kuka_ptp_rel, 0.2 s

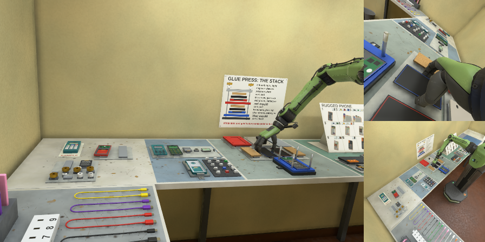R joints -54 87 93 5 77, 340 -487 18, 1 1 -100, 98 22 1, 63, tips 15 8 124, 24 86 125, 6 86 125, -10 40 64. Torso joints 715. Base. Camera 825 894 478, -2 -97 -23, -100 0 7

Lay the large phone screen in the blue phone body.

GRIP(48.4)
SET_ring({ring_x 0.0, ring_y 0.1, ring_z -2.1})
